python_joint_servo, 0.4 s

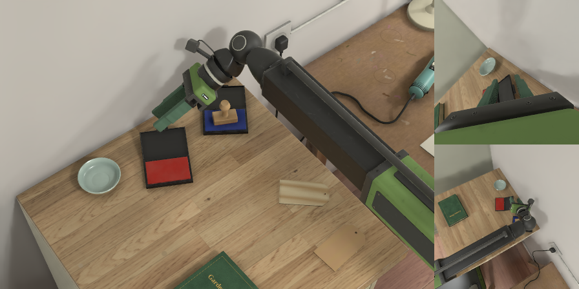R joints 85 289 54 -78 -57, 332 -840 71, 80 -14 -58, -38 -86 -33, 43. Torso joints 629. Camera 725 64 1359, -30 -49 -82, -85 52 -1
arm.servo_j([1.476, 0.289, 0.936, -1.357, -1.003])
arm.gripper.move(0.043)
torso.move(0.629)

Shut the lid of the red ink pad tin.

arm.servo_j([1.441, 0.326, 0.775, -1.500, -0.929])
